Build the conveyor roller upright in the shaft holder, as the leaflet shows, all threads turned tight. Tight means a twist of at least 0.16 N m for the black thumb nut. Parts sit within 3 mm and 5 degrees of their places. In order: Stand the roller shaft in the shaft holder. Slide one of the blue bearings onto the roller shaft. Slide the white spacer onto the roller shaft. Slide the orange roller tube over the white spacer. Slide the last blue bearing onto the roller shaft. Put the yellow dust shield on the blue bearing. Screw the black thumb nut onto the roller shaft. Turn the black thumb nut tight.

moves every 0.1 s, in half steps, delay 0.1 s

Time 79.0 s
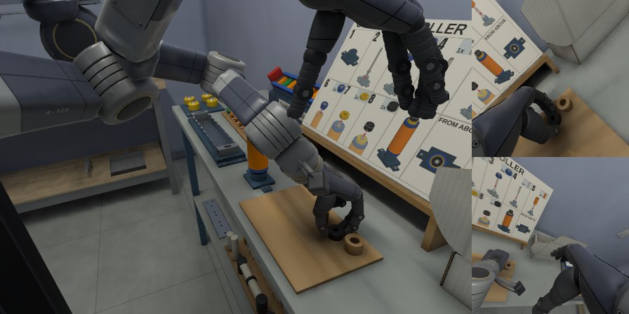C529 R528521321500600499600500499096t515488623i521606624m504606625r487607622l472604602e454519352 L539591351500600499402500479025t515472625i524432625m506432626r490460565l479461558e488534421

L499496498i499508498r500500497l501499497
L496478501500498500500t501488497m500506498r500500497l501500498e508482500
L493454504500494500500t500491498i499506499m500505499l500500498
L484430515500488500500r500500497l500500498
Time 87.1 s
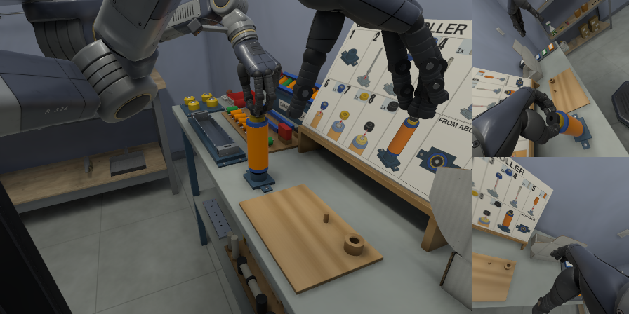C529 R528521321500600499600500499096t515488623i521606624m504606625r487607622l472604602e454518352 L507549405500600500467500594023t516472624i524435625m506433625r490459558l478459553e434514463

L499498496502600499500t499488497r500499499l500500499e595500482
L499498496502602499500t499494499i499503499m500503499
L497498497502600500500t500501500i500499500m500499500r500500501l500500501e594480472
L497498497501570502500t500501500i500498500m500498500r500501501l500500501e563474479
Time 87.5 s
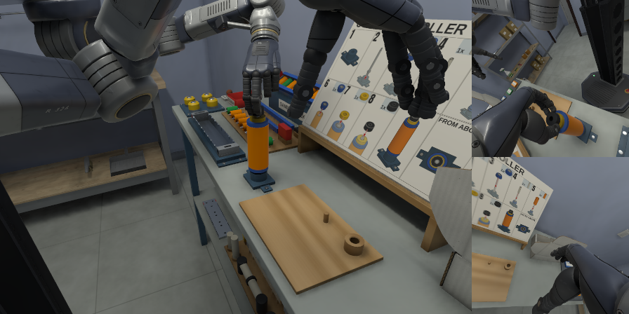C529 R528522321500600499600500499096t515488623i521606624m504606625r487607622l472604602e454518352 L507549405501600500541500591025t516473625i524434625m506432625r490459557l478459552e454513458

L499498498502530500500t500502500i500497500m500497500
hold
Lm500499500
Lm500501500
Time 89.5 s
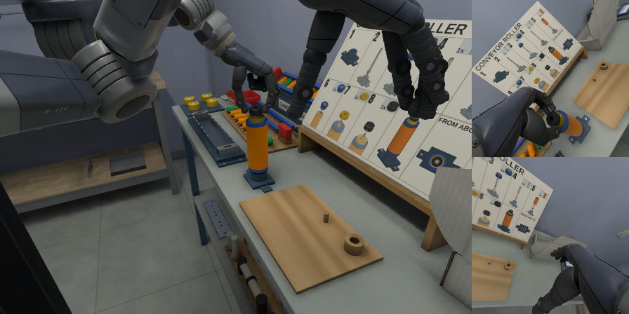C529 R528521321500600499600500499096t515488623i521606624m504606625r487607622l472604602e454518352 L507549404500600500401500485030t515476625i524431625m506430625r490460563l478459558e433500464

L499500498500406502500r500500502
L499500498500402502500r500500502l500501501e630464458
L499498498502424500500t500494500i500505500m500505500l501501501e599464459
L498496500502500500500
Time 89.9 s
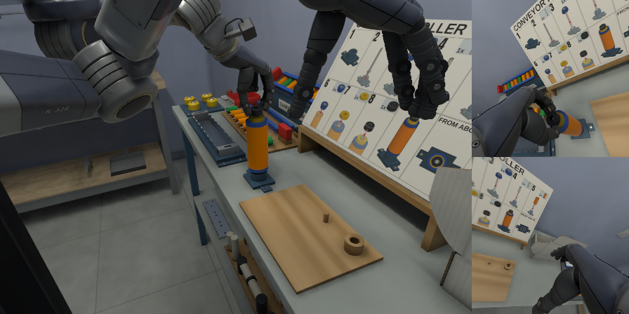C529 R528522321500600499600500499096t515488623i521606624m504606625r487607622l472604602e454518352 L507549404501600499431500428028t515475625i524432625m506431626r490460565l478461559e457493457

L496498501501568502500t500494500i500505500m500505500e411510534
L491498502502592500500t500496499i500501500m500502499
L494498500500594498500t499491497i499503499m500504498r500500499l500500499e376532527
L499500498500590500500t498486496i499506498m500507497r500500497l500500497e396522513
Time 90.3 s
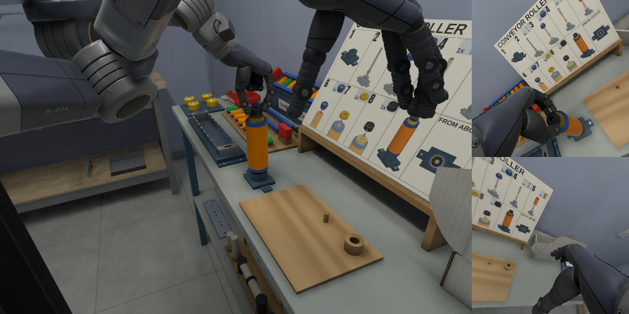C529 R528521321500600499600500499096t515488623i521606624m504606625r487607622l472604602e454518352 L506549404500600500402500479024t517472625i524434626m506432626r490460565l479461559e435498463

L500498498500584498500t498485496i498508498m500508497l501500497
L500496498500580498500m500508497r500500497
L500496500499580498500i499507498r500500497l501499498
L500498500498582500500l500500498e498538500
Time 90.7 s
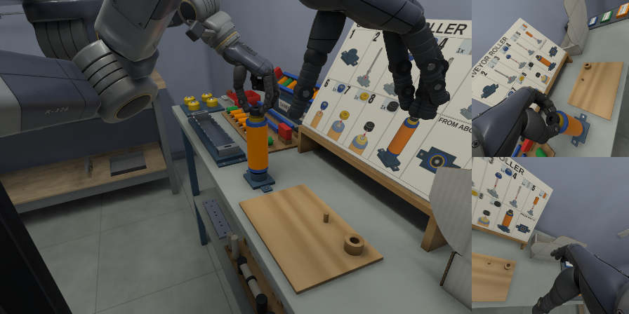C529 R528521321500600499600500499096t515488623i521606624m504606625r487607622l472604602e454518352 L507549404499600500412499547022t516472625i524435625m506433626r491460561l479461555e423505464

L500498500500582500500r500500497l500500498e516530502
L500498498500586498500i499506498l500500498
L500498498500592498500r500499497l500499498e563536495
L500498498500596500500
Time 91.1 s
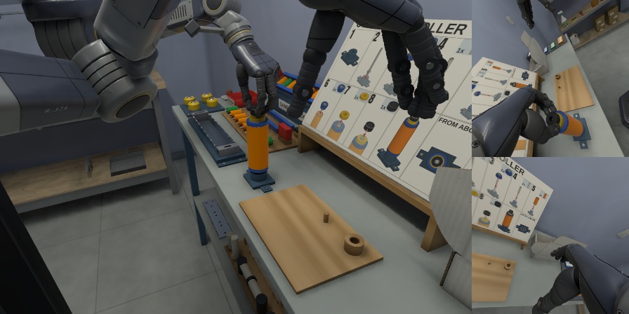C529 R528521321500600499600500499096t515488623i521606624m504606625r487607622l472604602e454518352 L507549405500600500452500588022t516472625i524435625m506433626r491460559l479460553e430512464

L499498498500598500500e590512487
L499498498500600500500t499488497i499505499m500507498l500499499
L499498498500602500500t499495499i500502500m500503499e599490475
L497498495502596500500t500501500i500499500m500499500l500500501e587474474
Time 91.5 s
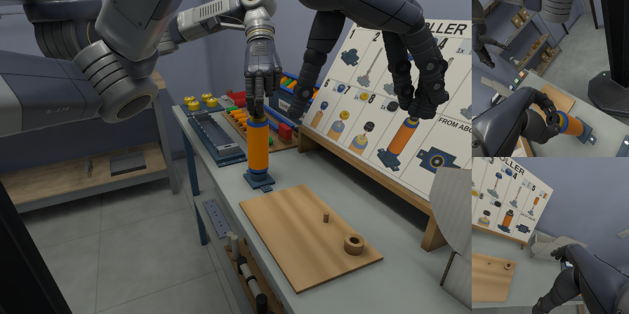C529 R528521321500600499600500499096t515488623i521606624m504606625r487607622l472604602e454518352 L507549405500600499525500597023t516472625i524435626m506432626r491459557l479459552e450514460

L497498495502532500500t500502500i500498500m500498500l500501501e529468493
L497498497502452500500t500503500i500497500m500497500e457484516
L496498501500410500500
L496498501500402500500m500499500
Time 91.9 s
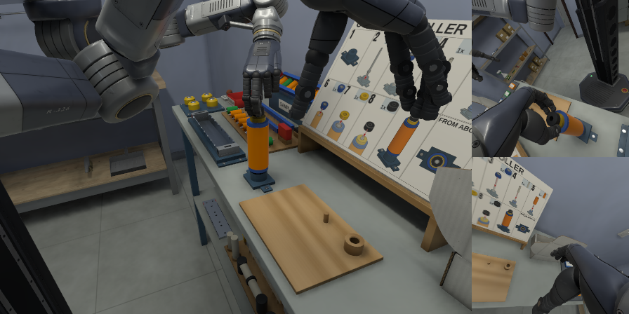C529 R528522321500600499600500499096t515488623i521606624m504606625r487607622l472604602e454518352 L507549405500600501509499600030t516475625i524432626m506430626r491459557l478460553e445510462

L497498497500402500500m500501500e409496517
L499498496500402500500t500501500r500500501l501500501
L499498496498404500500t499501500r500500503l501501502e424462506
L499498496498408500500r500501503l501502503
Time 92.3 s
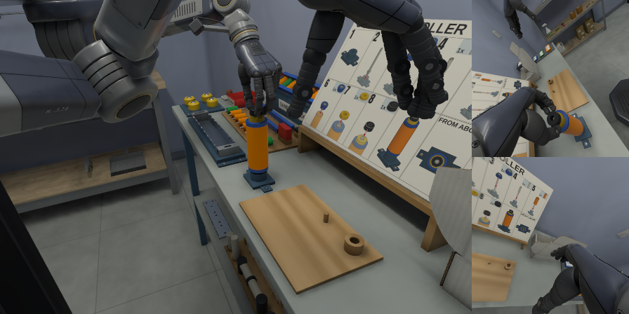C529 R528521321500600499600500499096t515488623i521606624m504606625r487607622l472604602e454518352 L507549405500600500439499579030t516476625i524431626m506430626r491459559l479460554e426506464

L497498497498414500500
L497498497498420500500t499500500i499499500r499500502l500500502
L497498497500426500500r499500502l500500502e506446493
L497498495500426502500r500500502e533498502
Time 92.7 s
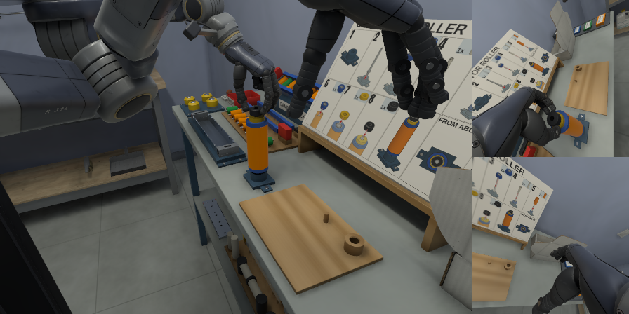C529 R528521321500600499600500499096t515488623i521606624m504606625r487607622l472604602e454518352 L506549405500600500404500529031t515476625i524431626m506430626r490460562l479462557e422493463

L499500496500422500500r500500502l500500502e560540507
L500500500500416500500r500500502e584526500
L500498500500410500500r500500502
L499498498500404500500r500500502l500499501e627466472
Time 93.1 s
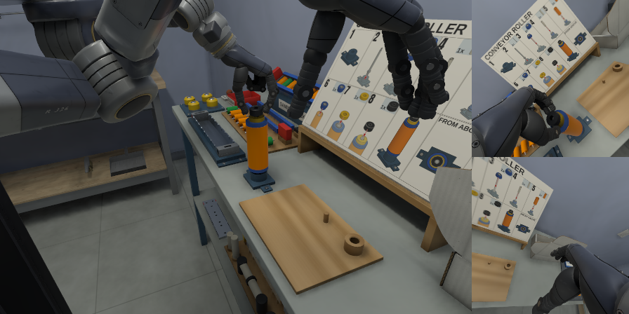C529 R528521321500600499600500499096t515488623i521606624m504606625r487607622l472604602e454518352 L507549404500600499406500467031t515476625i523430626m506430626r490460564l479462559e439496462

L499498498500400500500
L499498498501416502500e611498458
L499498498501454502500
hold
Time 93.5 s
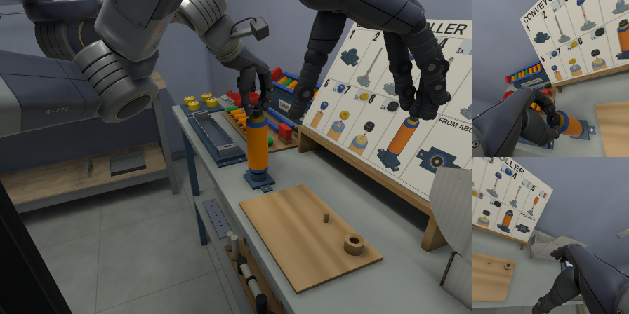C529 R529522321500600499600500499096t515488623i521606624m504606625r487607622l472604602e454518352 L507549404501600500438500421031t515476625i523430626m506430626r490460566l478461559e460494455

hold
hold
hold
hold
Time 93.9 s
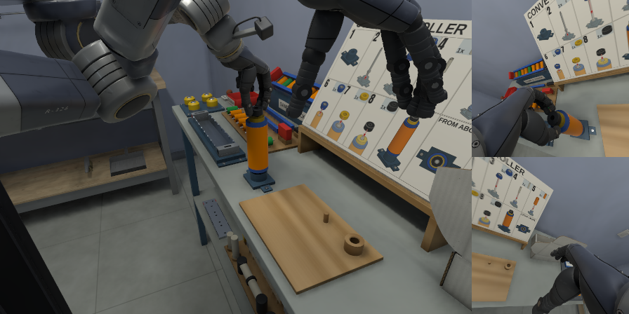C529 R528521321500600499600500499096t515488623i521606624m504606625r487607622l472604602e454518352 L507549404500600500439500421031t515476625i523430626m506430626r490460566l478461559e461494455

hold
L499500498
hold
hold
hold
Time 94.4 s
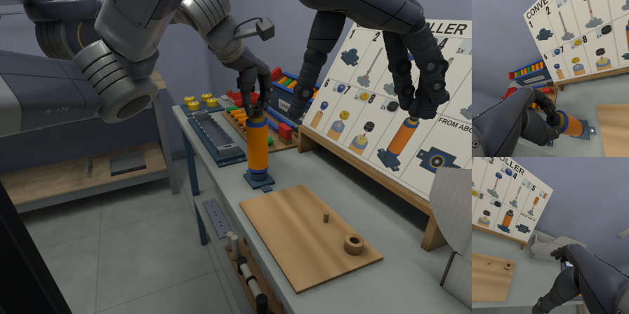C529 R528521321500600499600500499096t515488623i521606624m504606625r487607622l472604602e454518352 L507549404500600500439500421031t515476625i523430626m506430626r490460566l478461559e461494455

L499498498500542500500t500496500i500503500m500504500e450490520
L499500498500584500500t500493500i500506500m500506500
L494498499500596498500i500506500m500506500e372522544
L494496499500596498500t500499499i500506499m500500499
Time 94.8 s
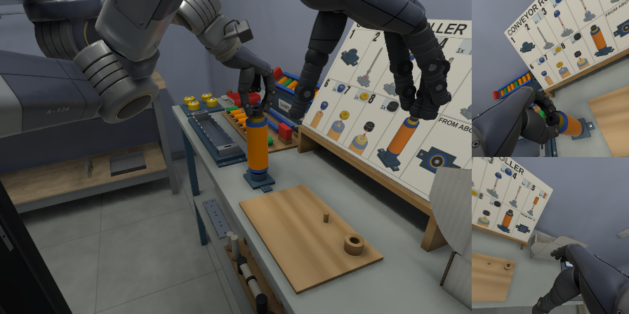C529 R528521321500600499600500499096t515488623i521606624m504606625r487607622l472604602e454518352 L507549404499600500409499459025t516473625i524434626m506433627r490460566l478461559e443495462

L497496497500592498500t499493498i500503499m500504498e388538520
L500498498499586498500t499488497i499505498m500507497r500499498l501500498
L500496498499584498500t500483496i499507498m500510497r500500497
L498496500500582498500m500509497r500500497l501500497
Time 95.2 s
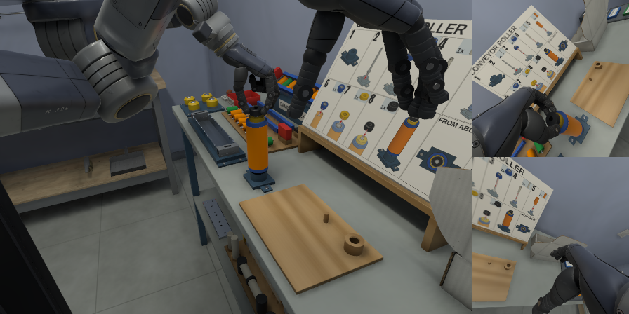C529 R528521321500600499600500499096t515488623i521606624m504606625r487607622l472604602e454518352 L507549404498600500403499524023t516472625i524436625m506434626r490460564l479461558e425503464

L500496500500580498500t499484495r500500497e494538500
L500496500499582498500r500500497l500500498e513528499
L500496498500586498500r500500497l500500498
L500498498500590498500
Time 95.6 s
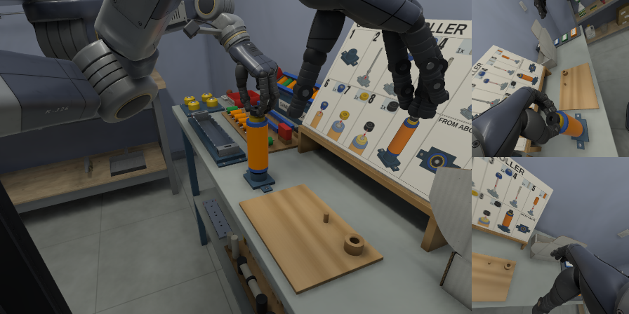C529 R528521321500600499600500499096t515488623i521606624m504606625r487607622l472604602e454518352 L507549404499600500436499577022t517472625i524436626m506433626r490460560l479461555e427511464

L499498498500596498500r500499497l500499498e576528492
L499498498500600500500
L499498498502602500500t498487496i499506498l500500498e597496483
L499498496502602500500t499494499i499503500m500504499r500501500l501500500
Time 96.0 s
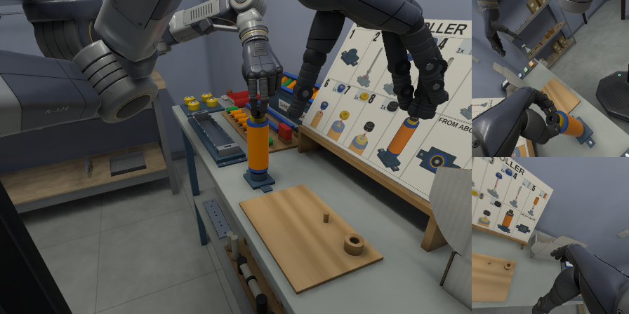C529 R528521321500600499600500499096t515488623i521606624m504606625r487607622l472604602e454518352 L507549405500600500505500600022t517472624i524436625m506433626r491459558l479460553e444515461

L497498495502598500500t500501500i500499500m500499500r500501501l500501501e594476472
L497498497500540500500t500501500i500498500m500498500e533466492
L496498499502460500500t500502500i500497500m500497500r500500501l500500501e459478517
L496498501502414500500t499502500i500497500m500497500
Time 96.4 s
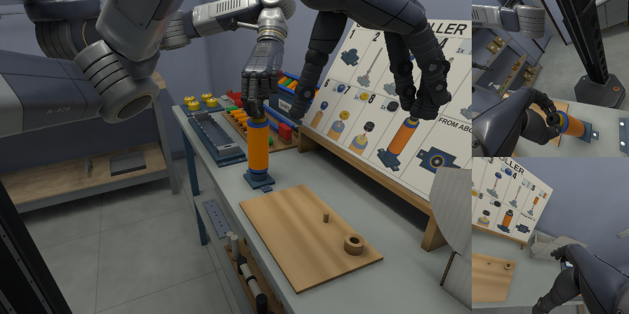C529 R529522321500600499600500499096t515488623i521606624m504606625r487607622l472604602e454518352 L507549404500600500529500596027t517474625i524433626m506431626r491460559l478461554e450510460

L496498501500402500500
L497498497500400500500i500498500
L499498496500400500500r500500502l500500502e419484509
L499498496500404500500t499500500m500501500l500501504
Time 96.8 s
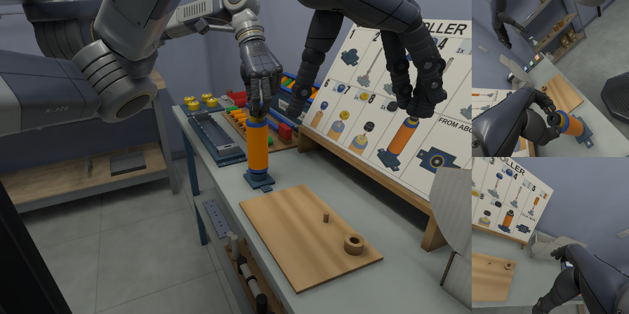C529 R528521321500600499600500499096t515488623i521606624m504606625r487607622l472604602e454518352 L507549404500600500455499589031t517476625i524431626m506429626r491460560l479460554e431509464

L497498497500408500500m500501499r500500502e440450502
L497498497498414500500r500500502
L497498497498422500500e481432493
L497498495498426500500t499500500r500500502l501500501e501444494
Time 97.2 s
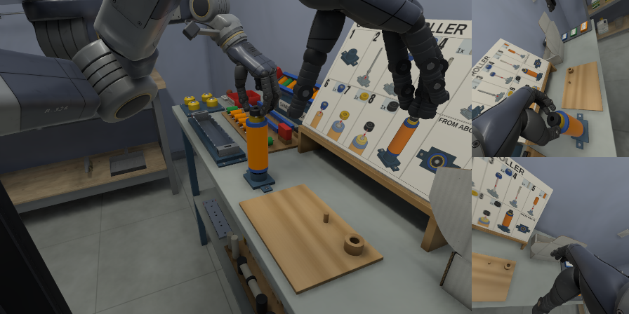C529 R528521321500600499600500499096t515488623i521606624m504606625r487607622l472604602e454518352 L507549404500600500410500543031t516476625i524430626m506430625r491460562l478461558e422496463

L499498496500424500500r499500502e531492499
L499500498500422500500l500500501e559542504
L500498498500416500500r500500502e586532501
L500498498500410502500
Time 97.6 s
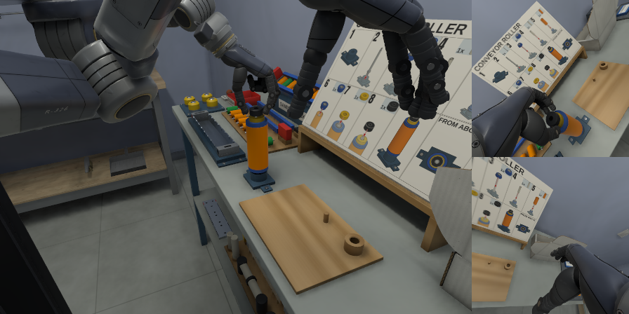C529 R528521321500600499600500499096t515488623i521606624m504606625r487607622l472604602e454518352 L507549404500600500401500485031t515476625i524430626m506430625r490460565l478461559e433499464

L499500498500406502500
L499500498500402500500e630472458
L499498498502424500500t500494500i500507500m500505500
L498498500501500502500
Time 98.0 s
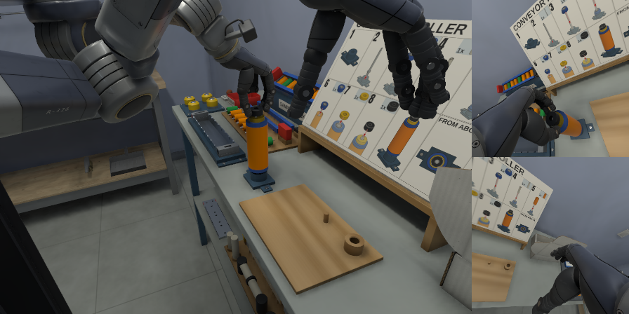C529 R528522321500600499600500499096t515488623i521606624m504606625r487607622l472604602e454518352 L507549404501600499431500428028t515475625i524432626m506431625r490460566l478461559e457494456

L496500501501568502500t500494500i500507500m500505500e413514534
L491498502500592500500t500497499i499502499m500501499
L494498500500594498500t500491497i499504498m500504498r500499499e373526528
L499498498500590498500t499486496i499507498m500507497r500500497l501499498e394518513
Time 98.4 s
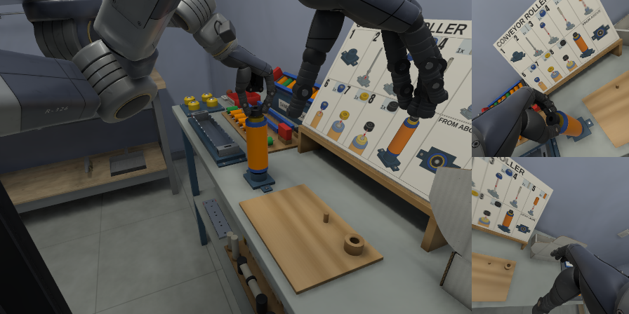C529 R528521321500600499600500499096t515488623i521606624m504606625r487607622l472604602e454518352 L506549404499600500402499479023t517472625i524435626m506432626r490460565l478461559e435498463

L500498498500584498500t499485496i499509498m500508497
L500496498500582498500m500508497r500500497l501499497
L500496500500580498500i498507498r500500497
L500498500498580500500l500500498e498536500
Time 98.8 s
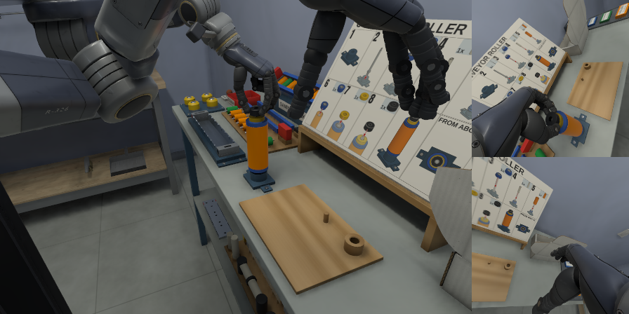C529 R528521321500600499600500499096t515488623i521606624m504606625r487607622l472604602e454518352 L507549404499600501409499540022t516472625i524437626m506433625r491460561l479460556e423505464

L500496500498582500500t499485496r500500497l500500498e516532500
L500496498500586498500
L500498498500592498500r499499497l500499498
L500498498500596500500e576524494
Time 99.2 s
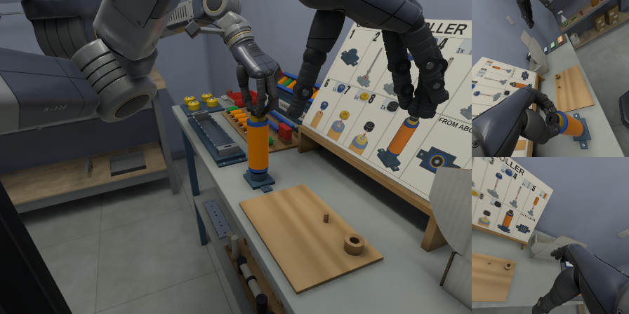C529 R528521321500600499600500499096t515488623i521606624m504606625r487607622l472604602e454518352 L507549404500600501452500588022t516472625i524437626m506433625r490460558l479460554e430513464

L499498498500598500500t498485496l500499498
L499498496500600500500t498487496i499506498m500506498r500499499e595500482
L499498496500602500500t500495499i500502499m500503499l501500500
L499498496502598500500t501500500i500499500m500499500r500500501l500500501e596478470
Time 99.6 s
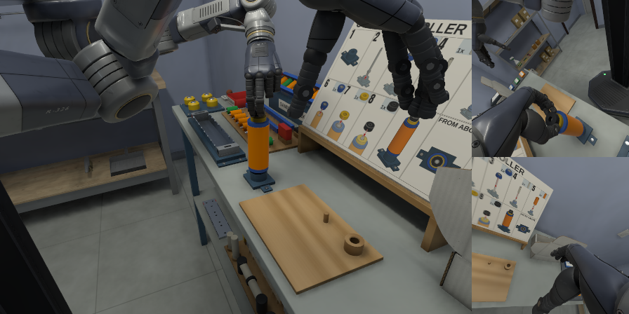C529 R528521321500600499600500499096t515488623i521606624m504606625r487607622l472604602e454518352 L507549404501600500534500594023t516472625i524436626m506433625r490459557l479459552e450514460

L497498495501566502500t501502500i500498500m500498500r500501501
L497498497501526502500t500503500i500497500m500497500e523486491
L496498499500506500500t499503500i500497500m500497500
Lm500499500
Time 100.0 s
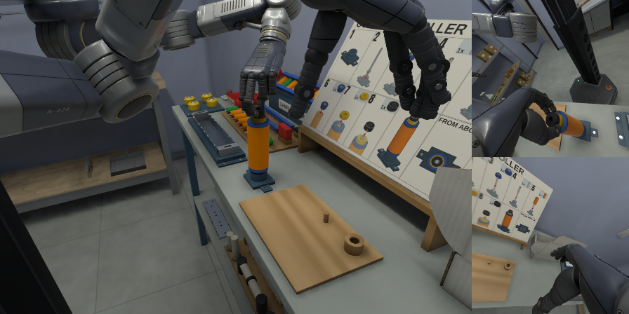C529 R528521321500600499600500499096t515488623i521606624m504606625r487607622l472604602e454518352 L507549404500600500553500585029t517475625i524433626m506429625r490460558l478459553e457510457

Lm500501500
Li500498500r500500501l500501501
L499498496502498500500t499500500r500500502
L499498498502466500500r500499504l501502503
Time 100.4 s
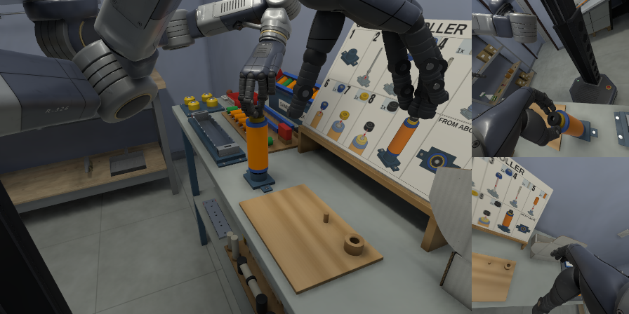C529 R528522321500600499600500499096t515488623i521606624m504606625r487607622l472604602e454518352 L507549404500600500552500585031t516476625i524431626m506430625r490460559l478460554e457510457

L496500499500426500500r500500504l501502503e437508523
L494498499498406500500r500500504l501502503
L494496499500400500500t499499500l500500502e408502523
L499496498500400500500r500500502e407486518
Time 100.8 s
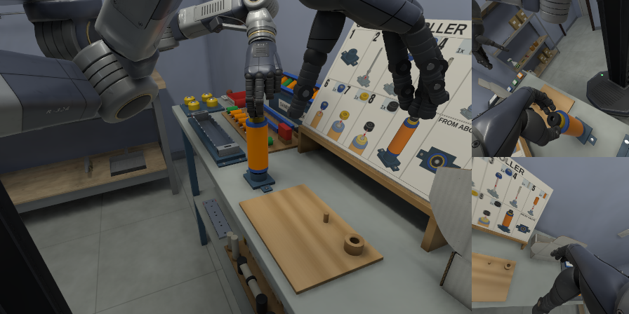C529 R528521321500600499600500499096t515488623i521606624m504606625r487607622l472604602e454518352 L507549405499600501480499598031t515476625i524430626m506430625r490460564l479462558e440512463

L499498498500402500500r500500502l500500501
L499498496500404500500l501500502e426464506
L499498496498408500500
L497498497499414498500l500499501e458432496
